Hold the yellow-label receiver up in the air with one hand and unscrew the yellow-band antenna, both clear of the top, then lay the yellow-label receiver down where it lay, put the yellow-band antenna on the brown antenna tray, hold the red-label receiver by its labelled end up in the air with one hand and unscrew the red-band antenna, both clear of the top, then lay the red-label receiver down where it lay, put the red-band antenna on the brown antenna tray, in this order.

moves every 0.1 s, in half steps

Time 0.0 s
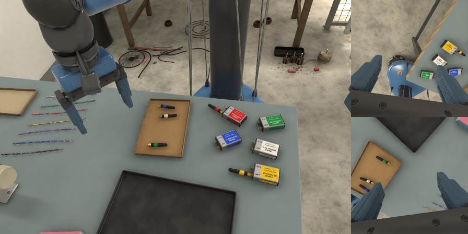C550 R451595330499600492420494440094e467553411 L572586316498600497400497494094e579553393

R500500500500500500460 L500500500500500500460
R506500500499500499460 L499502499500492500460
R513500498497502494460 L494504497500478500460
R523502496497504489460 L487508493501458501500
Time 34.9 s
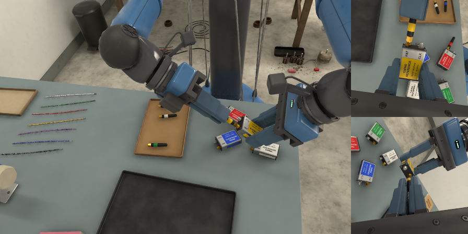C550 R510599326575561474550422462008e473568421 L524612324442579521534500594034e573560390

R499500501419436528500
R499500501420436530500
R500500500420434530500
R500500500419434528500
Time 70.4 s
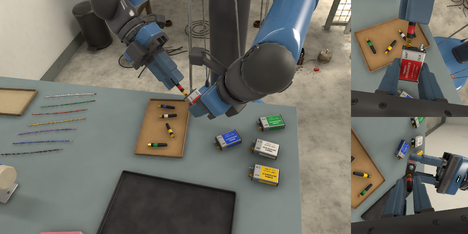C550 R487599353557562446563425480017e478573460 L498611346455579543569500572034e560559392

R499498501560566441500
R500500500562566443500
R500500500563566441500
R500500500563568441500
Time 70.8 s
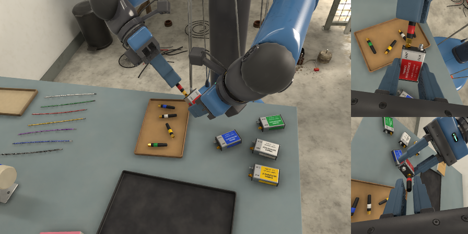C550 R487599353558561446503432426017e478573460 L498611346455579543569500572034e560559392

R500500500562566443500
R501498501560566441483
R501498501562568440500
R500500500559562446500
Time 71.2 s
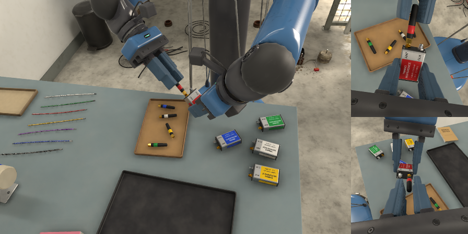C550 R487599353557561445441485421017e478573461 L498611346455579543569500572034e560559392

R500500500534534469500
R500500500503504497500
R500500500471470525500
R500498500449444549500
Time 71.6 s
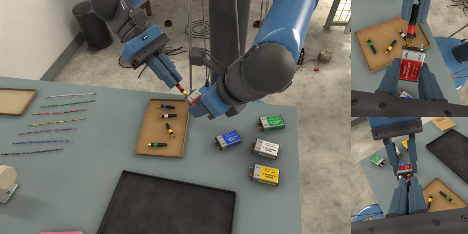C550 R487599353558561446436492423007e478573460 L498611346456579543569500572034e560559392

R500498500438436557500
R500500500437434559500
R500500500437434559500
R500498500437434559500
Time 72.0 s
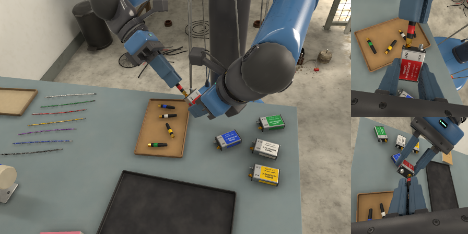C550 R487599353557561446494437423007e478573460 L498611346455579543569500573034e560559392

R500498500437434559500
R500500500438434557500
R500500500438434557500
R500498500437434559500
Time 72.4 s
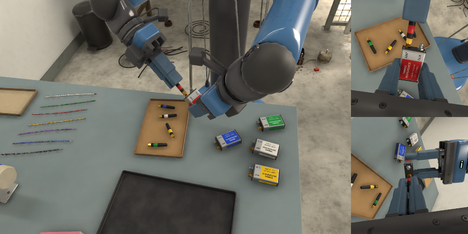C550 R487599353558561446557422472007e478573460 L498611346455579543569500573034e560559392

R500498500437434559500
R500498500437434559500
R500500500437434559500
R500500500437434559500
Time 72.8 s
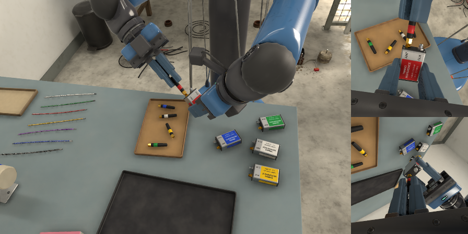C550 R487599353557561446582459540007e478573460 L498611346455579543569500573034e560559392

R500500500438434557500
R500498500438434557500
R500498500437434559500
R499498501437434559500
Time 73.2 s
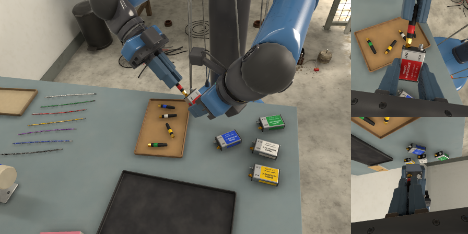C550 R487599353558561446553522582007e478573460 L498611346455579543569500573034e560559392

R499498501437434559500
R499498501437434559500
R499498501437434559500
R499498501437434559500
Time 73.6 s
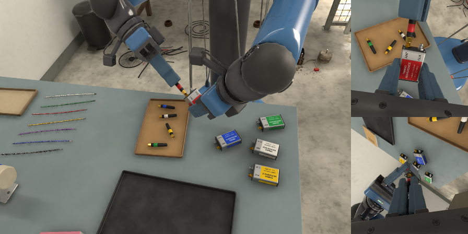C550 R486598354557561446489571569007e478573460 L498611346455579543569500572034e560559392

R499498501438434557500
R499498501444438554500
R500498500464462535500
hold
